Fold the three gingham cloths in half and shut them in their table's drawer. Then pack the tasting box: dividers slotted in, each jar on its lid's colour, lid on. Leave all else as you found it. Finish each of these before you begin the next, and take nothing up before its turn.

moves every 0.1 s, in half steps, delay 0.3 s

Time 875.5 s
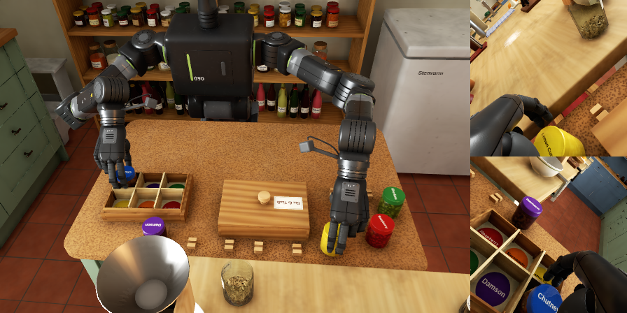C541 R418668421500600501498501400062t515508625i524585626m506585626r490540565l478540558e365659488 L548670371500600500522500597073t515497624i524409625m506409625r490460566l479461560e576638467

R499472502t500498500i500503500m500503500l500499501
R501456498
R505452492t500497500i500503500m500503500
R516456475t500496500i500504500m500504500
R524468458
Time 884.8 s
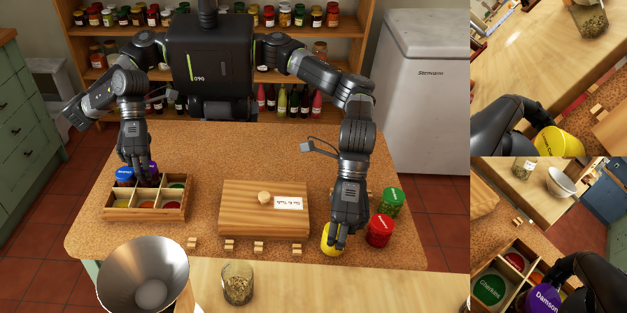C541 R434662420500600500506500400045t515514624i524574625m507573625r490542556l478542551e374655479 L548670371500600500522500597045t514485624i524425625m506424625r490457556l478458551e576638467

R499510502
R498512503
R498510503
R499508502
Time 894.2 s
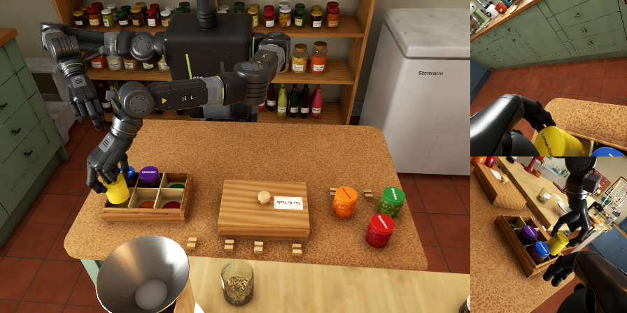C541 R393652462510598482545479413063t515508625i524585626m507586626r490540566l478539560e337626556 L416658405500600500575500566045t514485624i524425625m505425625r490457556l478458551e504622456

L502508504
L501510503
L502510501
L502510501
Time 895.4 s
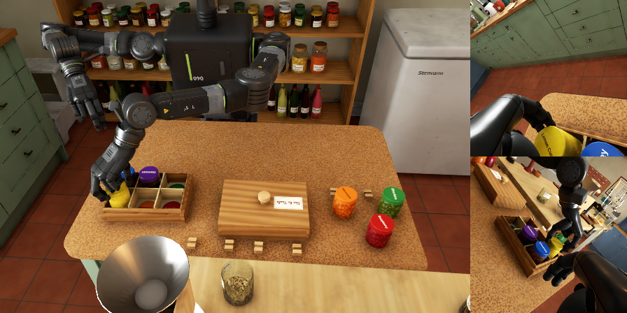C541 R393652462510598482545479413063t515508625i524585626m507586626r490540566l478539560e337625556 L416665405500600500575500566045t514485624i524425625m505425625r490457556l478458551e505626455

L502502501
L501502503
L502502504
L502504504
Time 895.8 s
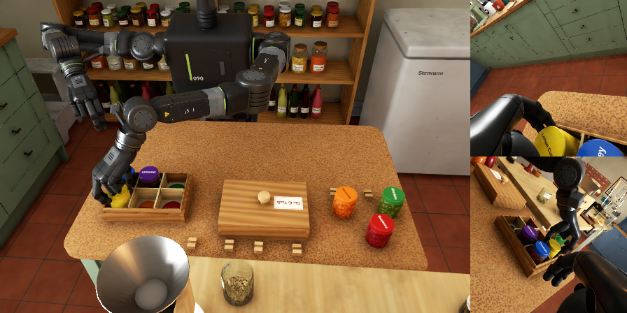C541 R393652462510598482545479413063t515508625i524585626m507586626r490540566l478539560e337625556 L416668405500600500575500566045t514485624i524425625m505425625r490457556l478458551e506627455

L503496502
hold
hold
hold
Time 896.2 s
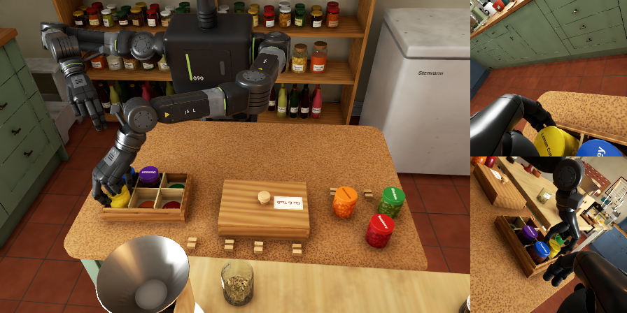C541 R393652462510598482545479413063t515508625i524585626m507586626r490540566l478539560e337625556 L416668405500600500575501566045t514485624i524425625m505424625r490457556l478458551e506628455

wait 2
Lt502475495i499513497m501511497
Lt500492499i500504499m500504499
Lt500501500i500499500m500499500
Lt500501500i499499500
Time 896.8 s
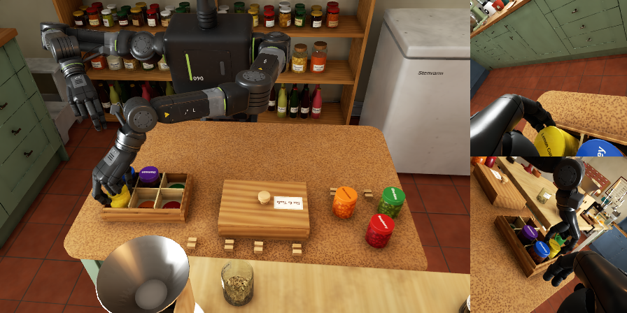C541 R393652462510598482545479413063t515508625i524585626m507586626r490540566l478539560e337626556 L416668405500600500575500566045t514485624i524425625m505424625r490457556l478458551e506628455

Lt500501500i499498500m500498500
Lt500502500i500498500m500498500
Lt500505500i500495500m500495500r500501501l500501501
Lt501507500i500492500m500492500r500500503l501503503
Lt501504500i500494500m500495500r500502506l500501504
Lt501501500r500501504l500501503
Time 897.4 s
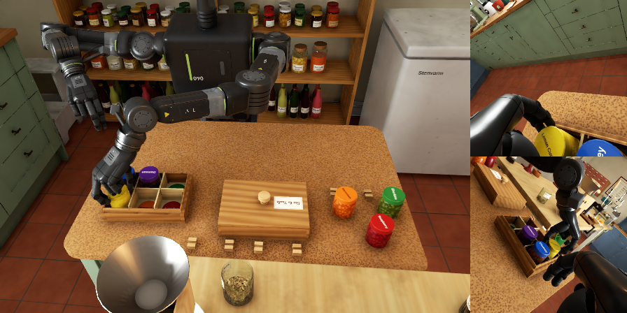C541 R393652462510598482545479413063t515508625i524585626m507586626r490540566l478539560e337626556 L416668405500600500575500566051t514488624i524422625m506421625r490457556l478458551e506628455

Lm501500500l500500505
Lr500500502
Lt500499500l501500504
Lr500500502
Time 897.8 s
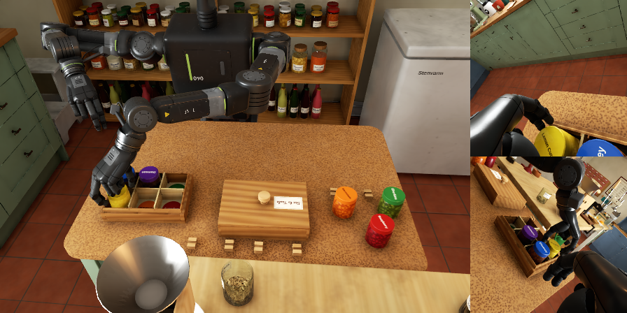C541 R393652462510598482545479413063t515508625i524585626m507586626r490540566l478539560e337626556 L416668405500600500575500566063t514493624i524415625m506415625r490459561l478460554e506628455

Lr500500502
hold
L501488503
L501472503r500501501
L511452502
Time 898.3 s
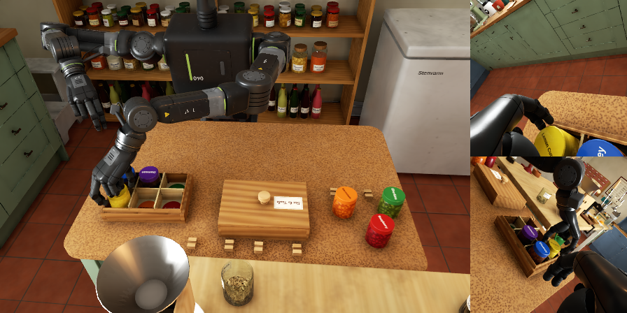C541 R393652462510598482545479413063t515508625i524585626m507586626r490540566l478539560e337626556 L416668405500600500575500566062t515492624i524415625m507415625r490459564l479461559e506628455

L526442500500498500500r500501501
L550444498500496500500m500499500e539464494
L574458499500494500500e566468489
L589472497500492500500t500501500i500499500e583476488
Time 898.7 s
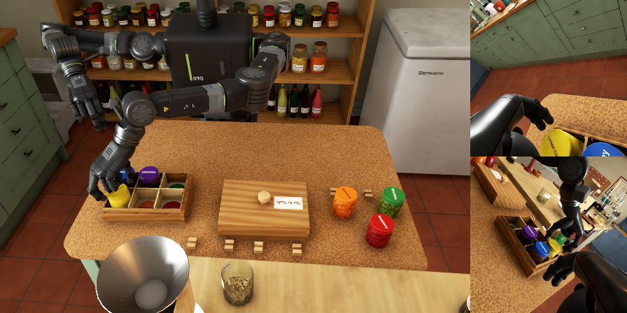C541 R393652462510598482545479413063t515508625i524585626m507586626r490540566l478539560e337626556 L417662405500600500575500566062t515492624i524415625m507415625r490460565l479461559e505626455

L591482498500490500500
L589488497501490498500t500502500i500498500m500498500
L588490498501490498500i500499500
L591490498501490498500i500498500
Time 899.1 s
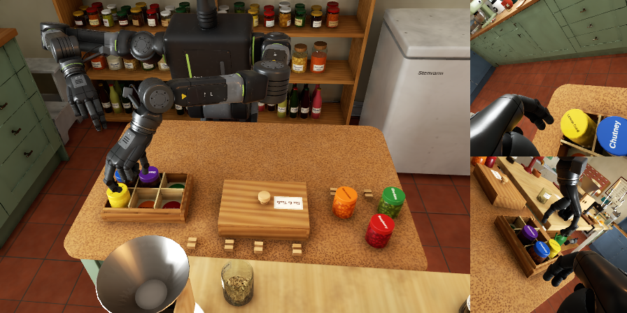C541 R393652462510598482545479413063t515508625i524585626m507586626r490540566l478539560e337626556 L430655404500600499572501569063t515492624i524414625m507414625r490460566l479461559e517620454

L591492498500488500500i500499500e578494507
L592492496502488501500t500502500i500498500m500498500
L594494497502486501500i500499500
L594494497500488500500i500498500
